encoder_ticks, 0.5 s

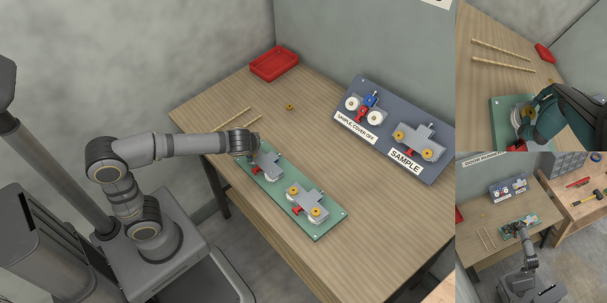R joints 20 -4 1 118 39 50 -75, 435 -27 41, -1 -1 -100, 82 58 -1, 10, tips 15 24 90, 15 55 91, 5 37 55. Torso joints 387. Base. Camera 102 -608 891, 25 59 -77, 80 -57 -17
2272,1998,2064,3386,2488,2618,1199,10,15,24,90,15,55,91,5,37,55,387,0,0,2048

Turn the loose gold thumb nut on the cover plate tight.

2573,1834,2504,3496,2081,2406,2229,0,17,40,83,18,39,83,5,38,53,386,0,0,2048
